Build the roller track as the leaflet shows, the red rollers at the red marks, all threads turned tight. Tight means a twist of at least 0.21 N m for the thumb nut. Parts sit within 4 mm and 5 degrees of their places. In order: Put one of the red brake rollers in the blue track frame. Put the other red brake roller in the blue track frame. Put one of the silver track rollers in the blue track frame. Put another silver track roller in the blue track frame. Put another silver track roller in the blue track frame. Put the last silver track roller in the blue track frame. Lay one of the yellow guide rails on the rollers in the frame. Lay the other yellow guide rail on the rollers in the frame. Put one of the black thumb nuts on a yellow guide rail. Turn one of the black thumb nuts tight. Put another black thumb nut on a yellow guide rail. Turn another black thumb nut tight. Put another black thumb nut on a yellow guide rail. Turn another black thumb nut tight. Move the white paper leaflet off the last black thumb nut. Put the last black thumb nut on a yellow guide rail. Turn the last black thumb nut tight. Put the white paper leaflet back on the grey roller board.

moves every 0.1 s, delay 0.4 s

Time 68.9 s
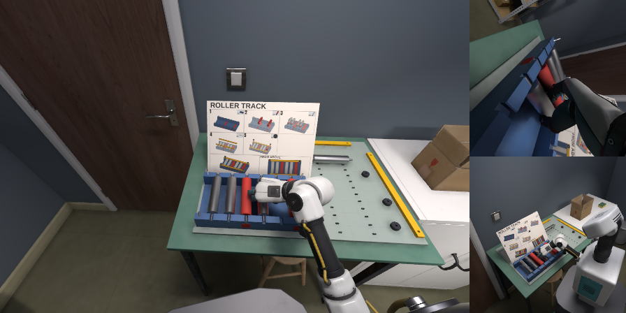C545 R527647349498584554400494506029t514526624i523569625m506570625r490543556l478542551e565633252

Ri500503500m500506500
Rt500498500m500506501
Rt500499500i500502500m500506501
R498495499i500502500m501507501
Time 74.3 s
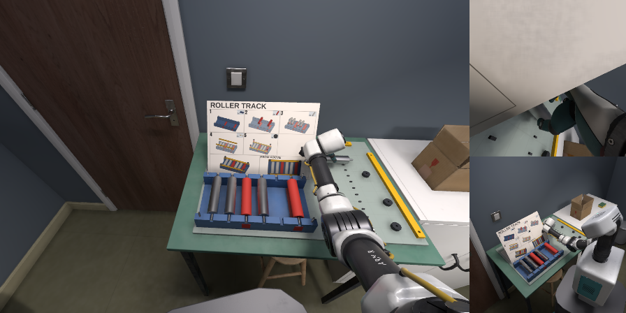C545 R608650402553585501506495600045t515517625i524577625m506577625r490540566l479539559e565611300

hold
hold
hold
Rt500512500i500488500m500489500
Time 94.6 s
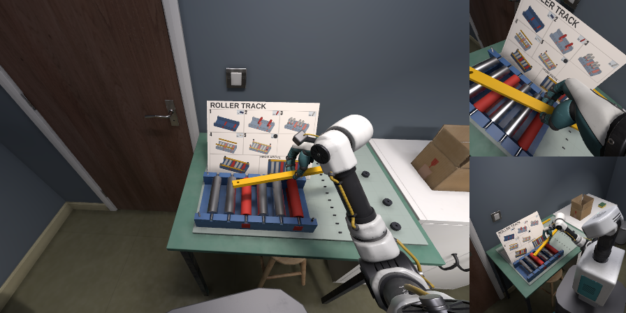C545 R547618354482597485484512598018t515531624i524564625m506564625r490543556l478541551e583618279

R456519516501510498500
R470525508500507497500
R485526502
R496517499
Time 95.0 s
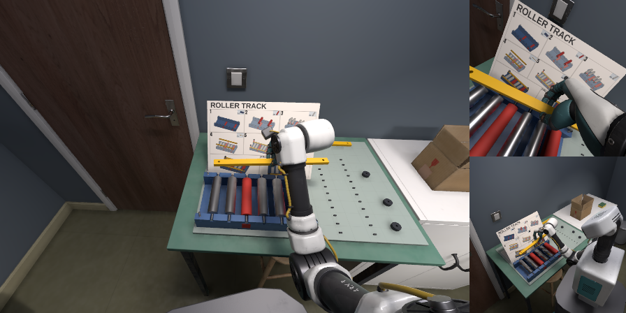C545 R532620368479598500501500600018t515531624i524564625m506564625r490543556l478541551e547626284

hold
hold
hold
hold
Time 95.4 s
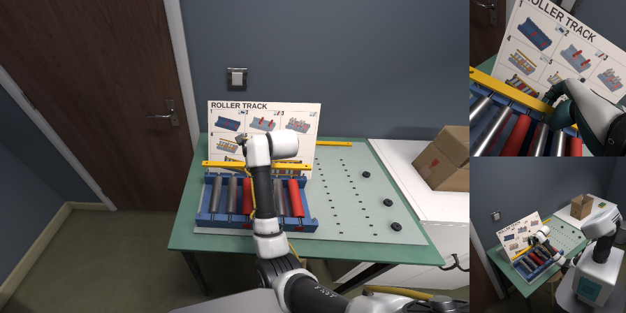C545 R522630371482598502509500600018t515531624i524564625m506564625r490543556l478541551e527625280

R499498499
R500499499
R501501499500499499500
R500504498
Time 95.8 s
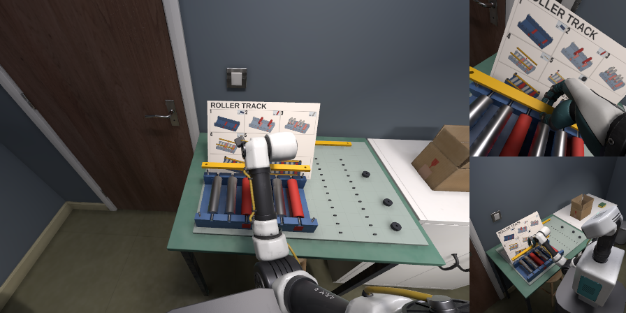C545 R521631372482598502509500600018t515531624i524564625m506564625r490543556l478541551e526626279

R499505498
R499506498
R499505499
R499504500
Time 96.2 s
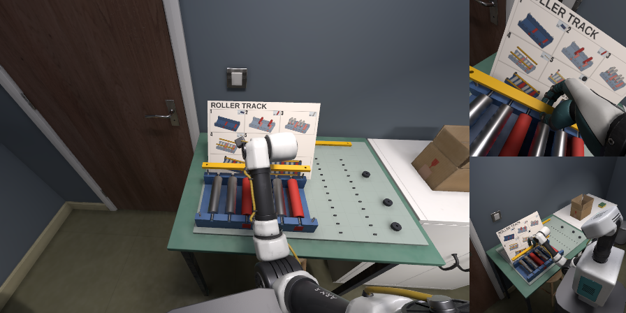C545 R522631372482598502508500600018t515531624i524564625m506564625r490543556l478541551e527626279

R499502499
R499502497
R499501498
R499501499
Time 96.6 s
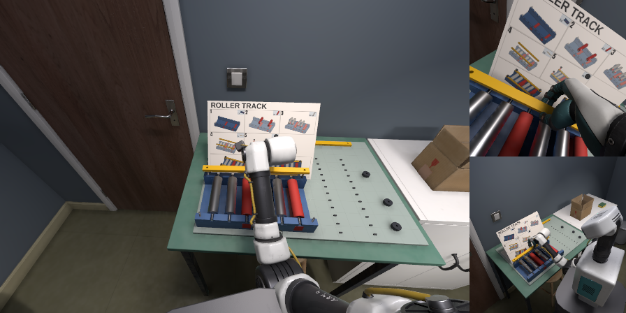C545 R522635372482598502508500600018t515531624i524564625m506564625r490543556l478541551e527627278

hold
hold
hold
R500499499500500499500
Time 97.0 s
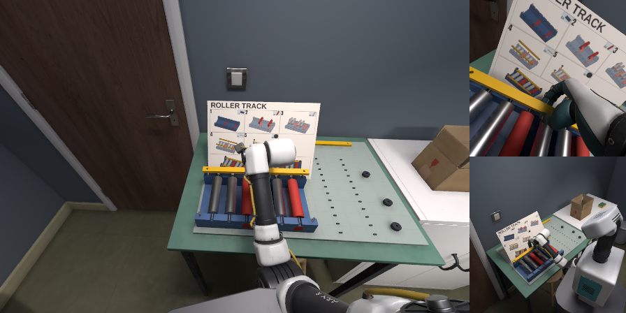C545 R522636371482598502508500600018t515531624i524564625m506564625r490543556l478541551e527627277

R500499499500500498500
R499501499500499499500t500509498i499496499m500494498
R499502499500500501500
R500505499500500502500
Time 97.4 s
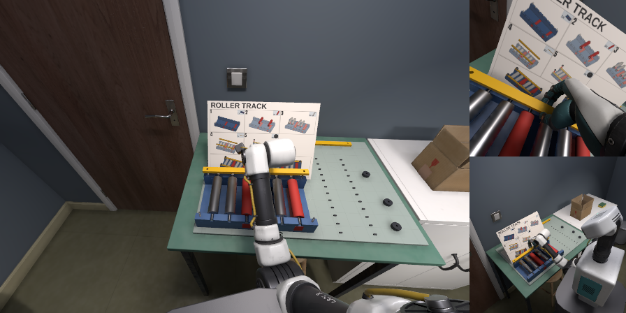C545 R522636371482598502508500600018t515531624i524564625m506564625r490543556l478541551e527627277

R500505499
R500507499
R500508499500500501500
R499506499
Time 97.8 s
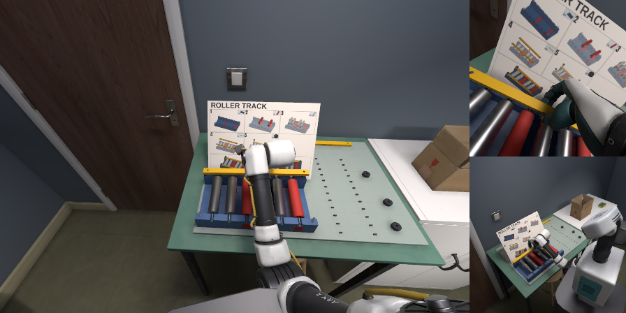C545 R522638371483598502508500600018t515531624i524564625m506564625r490543556l478541551e528627276

R499503499
hold
hold
hold
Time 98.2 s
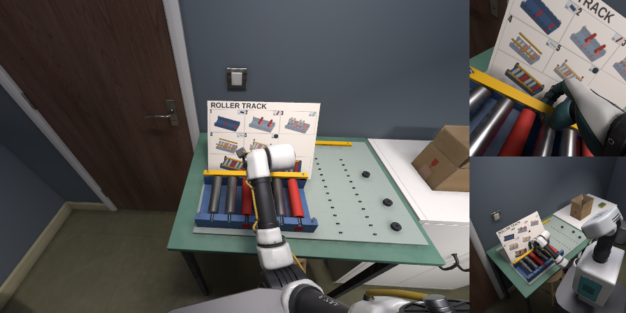C545 R522641372481598501508500600018t515531624i524564625m506564625r490543556l478541551e529628275

Rt500505499i500498500m500497499
Rt500501500i500499500m500499500
Rt500498500i500502500m500502500
Rt500496500i500504500m500504500
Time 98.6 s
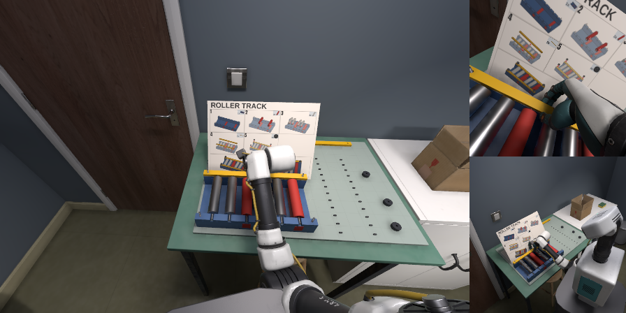C545 R522642372481598501508500600018t515531624i524564625m506564625r490543556l478541551e530629275

Rt500493500i500507500m500507500r500499502l500499502
R499499499i500505500m500505500r500497503l500499504
Rt500497500m500502500r500499505l500499503
Rr500499503l501499505
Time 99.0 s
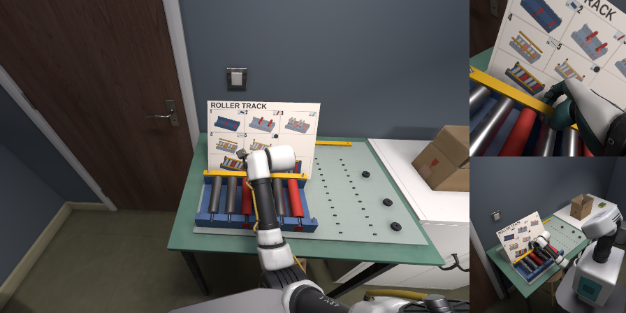C545 R522642372481598501508500600021t515529625i524565626m507565625r490543556l478541551e530629275

R499493499r500501505
R499483499r500499505l501499504
R504474500501499502500r500499505
R512472503500498505500
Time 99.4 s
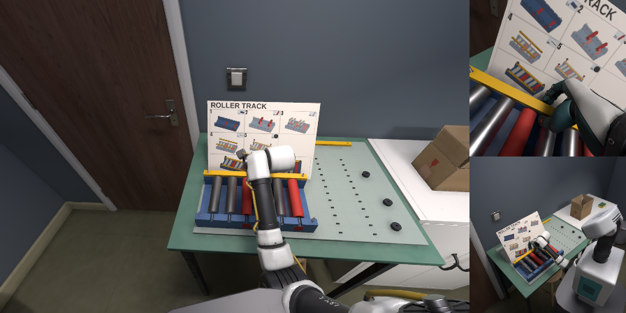C545 R522642372481598501508500600032t515523625i524570626m507570625r490541560l478540555e530629275

R517480502501498506500l500500501
R514493496503500505500
R507503489504501501500
R501506486504501494500
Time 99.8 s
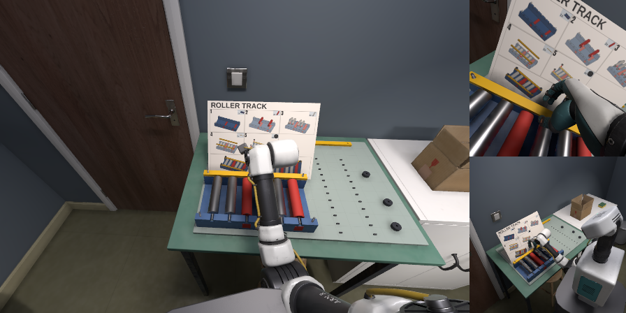C545 R523636372479598502507500600032t515524625i524570626m507570625r490540565l479539559e530628277

R498504489502500491500
R498501494
R499500498500500498500
hold
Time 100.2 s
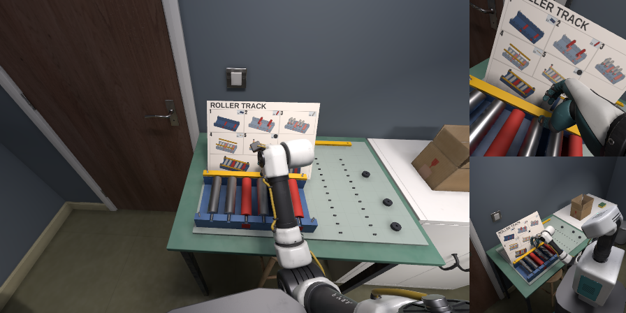C545 R527633371474596505506497600032t515524625i524570626m507570625r490540566l478539560e539629276

hold
hold
R499498499
B499499501
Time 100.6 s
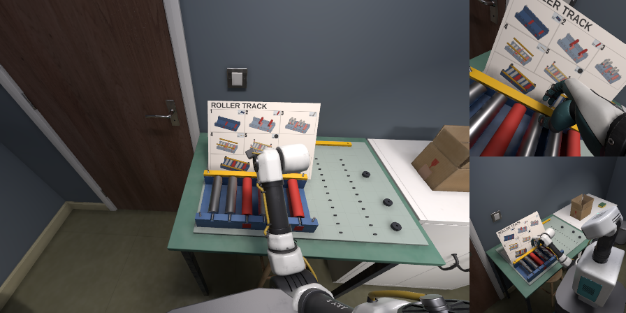C545 R528635368482598507506495600032t515524625i524570626m507570625r490540566l478539560e535630273

B498496504
B495491508
B492487512
B489482515
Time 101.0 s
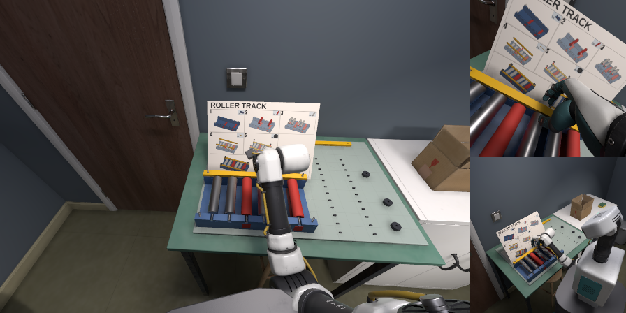C545 R528635368482598506506495600032t515524625i524570626m507570625r490540566l478539560e535630273

B487478519
B485474523
B482471527
B480468530
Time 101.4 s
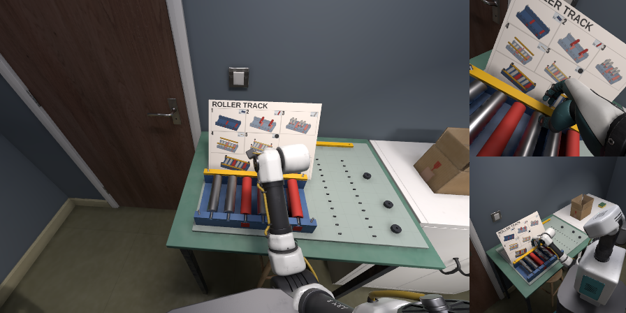C545 R529635368482598506506495600032t515524625i524570626m507570625r490540566l478539560e536630273

B479465532
B478462534
B477459536
B476458537
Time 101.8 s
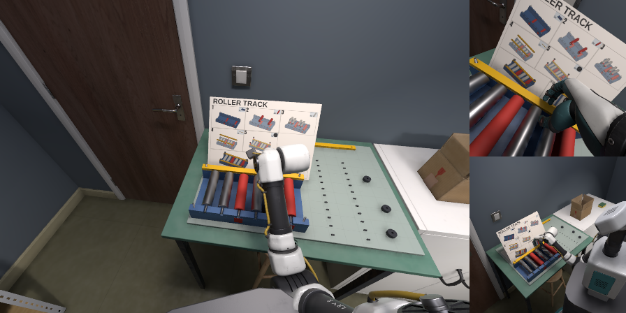C545 R529635368482598506506495600032t515524625i524570626m507570625r490540566l478539560e534630273

B476458538
B475457539
B475458538
B475458537
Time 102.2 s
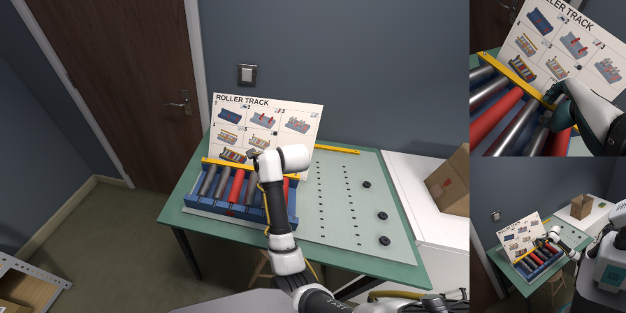C545 R528635368482598507506495600032t515524625i524570626m507570625r490540566l478539560e534630274

B476459536
B478461535
B479464533
B480465531
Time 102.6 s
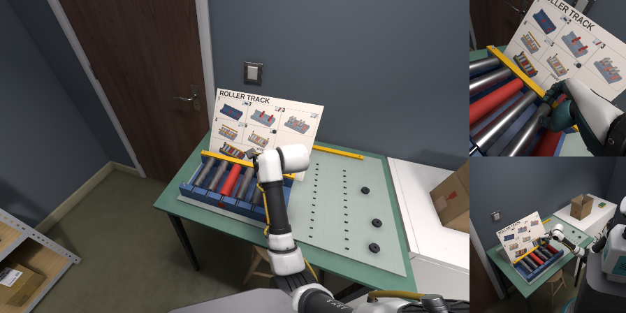C545 R528635368482598507506495600032t515524625i524570626m507570625r490540566l478539560e533630274

B481469528
B483472525
B486476522
B488480519
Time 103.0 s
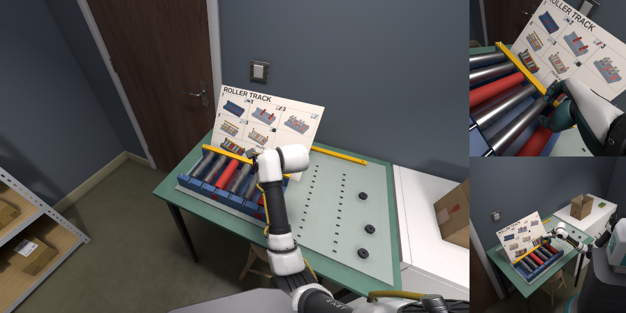C545 R528635368482598507506495600032t515524625i524570626m507570625r490540566l478539560e533630274

B490484515
B493489510
B496494506
hold
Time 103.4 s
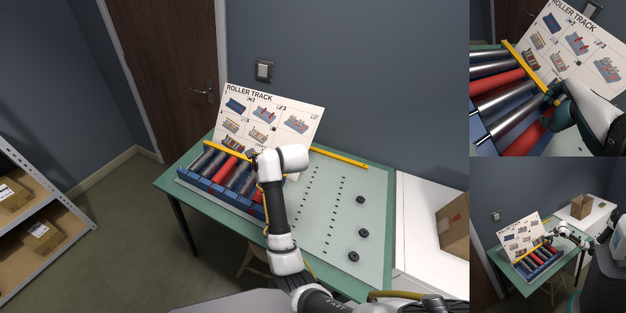C545 R528635368482598507506494600032t515524625i524570626m507570625r490540566l478539560e533630274

hold
hold
hold
hold
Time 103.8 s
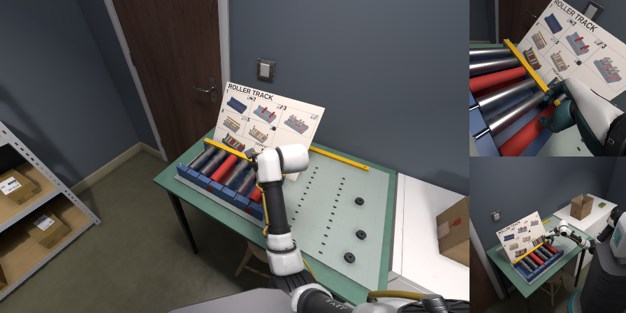C545 R527635368482598507506494600032t515524625i524570626m507570625r490540566l478539560e533630273

hold
hold
hold
hold
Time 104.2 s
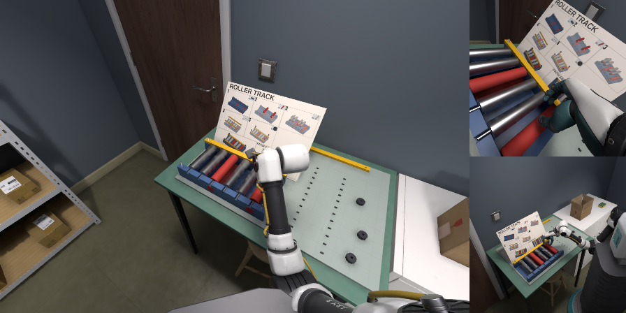C545 R528635368482598506506495600032t515524625i524570626m507570625r490540566l478539560e535630273

hold
R516497495500503498500t500503500i500497500m500498500
R534495490500506496500t500506500i500494500m500495500
R548492487501508494500
R553489486501509492500t500505500i500494500m500495500
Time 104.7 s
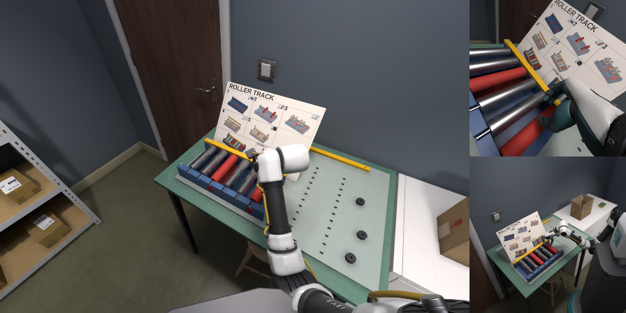C545 R528635368482598506506495600032t515524625i524570626m507570625r490540566l478539560e535630273

R554488490501510491500t500505500i500494500m500495500
R553488497500510491500t500505500i500494500m500495500
R552491508500509491500t500505500i500494500m500495500
R551495517499509492500t500505500i500494500m500495500
